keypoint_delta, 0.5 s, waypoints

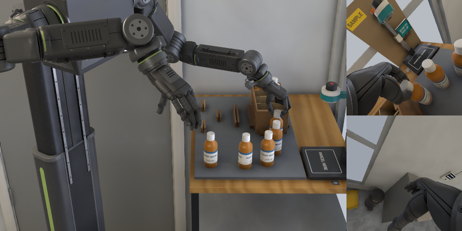R -6 575 1012, 0 100 0, 82 0 -57, 81, tips 13 -10 103, 18 89 104, 3 90 105, -11 90 102, -24 88 86. L 330 915 1613, 2 100 0, -97 2 26, 18, tips 12 -25 104, 20 -55 105, 5 -55 104, -8 -34 50, -18 -33 45. Base. Camera 1044, -2 49 87, 100 3 0

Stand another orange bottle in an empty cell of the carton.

R501500500 L501416507515499496486500504t502485496i499509498m500505498r500499498l500499498
